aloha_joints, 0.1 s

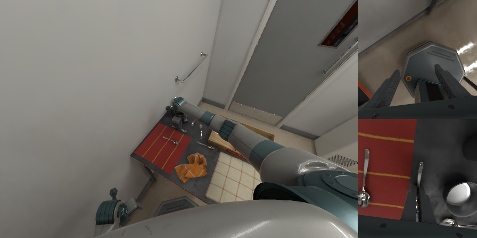R joints 47 16 -58 68 46 -88 -10, 662 -133 816, 0 0 -100, 76 -65 0, 5. L joints -34 5 -6 134 3 -100 34, 195 222 775, -1 -3 -100, 44 -90 2, 83. Torso joints 869. Base. Head -12 50. Camera 129 -16 1589, 62 -13 -77, -21 -98 0
[-0.586, 0.090, -0.102, 2.330, 0.045, -1.741, 0.599, 0.65, 0.820, 0.279, -1.004, 1.179, 0.798, -1.538, -0.169, 0.04, 0.869, 0.000, 0.000, 0.000, -0.209, 0.877]

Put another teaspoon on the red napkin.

[-0.586, 0.090, -0.102, 2.330, 0.045, -1.741, 0.599, 0.65, 0.821, 0.282, -1.003, 1.193, 0.800, -1.549, -0.161, 0.00, 0.869, 0.000, 0.000, 0.000, -0.209, 0.877]
